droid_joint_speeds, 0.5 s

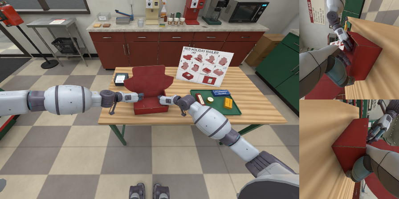R joints 30 39 -40 103 48 -32 -74, 688 -121 28, 79 -1 -61, 0 100 -2, 3, tips 19 44 152, 31 67 152, 7 69 154. L joints 84 55 -109 111 -10 -12 28, 654 112 86, 72 -9 -69, 1 99 -12, 46, tips 21 -25 153, 30 -91 154, 6 -92 154. Torso joints 544. Base. Head 0 52. Camera 134 0 716, 62 0 -79, 0 -100 0

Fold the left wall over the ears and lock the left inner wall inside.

[0.00, 0.00, 0.00, 0.00, 0.00, 0.00, 0.00, 1.00, 0.000, 0.000, 0.000, 0.000, 0.000, 0.000, 0.000, 0.000, 0.000, -0.12, -0.05, 0.05, 0.07, -0.13, -0.38, -0.06, 0.61, 0.000, 0.000, 0.000, 0.000, 0.000, 0.000, 0.000, 0.000, 0.000, 0.000, 0.000, 0.000, 0.000, 0.00, 0.00]
